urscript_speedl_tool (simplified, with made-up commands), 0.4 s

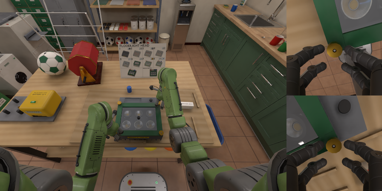R 121 655 447, 0 100 0, 42 0 91, 34, tips 19 -25 146, 18 25 147, -18 22 146, -18 -22 145. L -169 654 230, 0 100 0, 95 0 -30, 34, tips 18 25 146, 18 -25 146, -18 -22 146, -18 22 146. Base. Head 0 52. Camera 777, 0 79 62, 100 0 0

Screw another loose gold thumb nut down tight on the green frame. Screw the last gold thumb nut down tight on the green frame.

right: speedl(in_tool([0.012, 0.033, -0.002, 0.01, -0.01, -1.91]), a=5)
right: rq_move(185)
right: set_thumb([0.000, 0.000, 0.000])
right: set_index([0.000, 0.000, 0.000])
right: set_middle([0.000, 0.002, 0.001])
right: set_ring([0.000, 0.000, 0.000])
left: speedl(in_tool([0.013, 0.033, -0.002, -0.01, 0.00, -1.91]), a=5)
left: rq_move(184)
left: set_thumb([0.000, 0.000, 0.000])
left: set_index([0.000, 0.000, 0.000])
left: set_middle([0.000, -0.005, 0.002])
left: set_ring([0.000, 0.005, 0.001])
set_base([0.000, 0.000, 0.000])
set_head([0.00, 0.00])
